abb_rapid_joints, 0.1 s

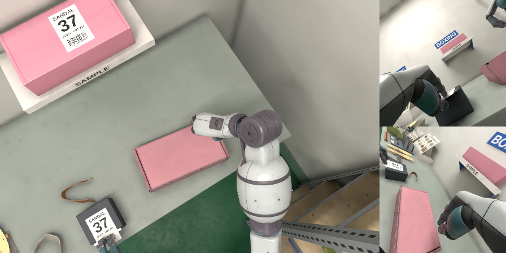R joints 19 32 27 99 61 -96 -55, 577 -536 200, 14 -1 -99, 71 70 9, 0, tips 21 49 153, 30 64 154, 6 63 154. L joints 20 21 -83 112 -73 -87 87, 422 -102 80, 79 4 -61, -61 -3 -79, 9, tips 22 -43 153, 30 -71 155, 6 -72 155. Torso joints 568. Base. Camera 392 -375 1245, 21 -12 -97, -49 -87 0
T_ROB_R: MoveAbsJ [19.3,31.8,26.6,98.7,61.0,-95.7,-55.1], vmax, fine, tool0;
T_ROB_R: g_MoveTo 0.0;
T_ROB_R: Set_thumb [20.8,49.3,152.8];
T_ROB_R: Set_index [29.9,64.2,154.4];
T_ROB_R: Set_middle [5.8,62.7,153.7];
T_ROB_L: MoveAbsJ [20.5,20.5,-82.6,112.1,-72.7,-86.7,86.5], vmax, fine, tool0;
T_ROB_L: g_MoveTo 8.7;
T_ROB_L: Set_thumb [21.6,-42.7,153.1];
T_ROB_L: Set_index [29.9,-71.2,155.4];
T_ROB_L: Set_middle [5.8,-72.3,155.0];
Set_torso [568.4];
Set_base [0.0,0.0,0.0];

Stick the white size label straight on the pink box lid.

T_ROB_R: Set_thumb [21.5,50.3,152.1];
T_ROB_R: Set_index [30.2,62.7,154.4];
T_ROB_R: Set_middle [5.9,62.5,153.4];
T_ROB_L: MoveAbsJ [20.5,20.5,-82.6,112.1,-72.6,-86.7,86.5], vmax, fine, tool0;
T_ROB_L: g_MoveTo 5.9;
T_ROB_L: Set_thumb [21.6,-46.7,153.1];
T_ROB_L: Set_index [29.9,-71.8,154.2];
T_ROB_L: Set_middle [5.8,-73.0,153.6];
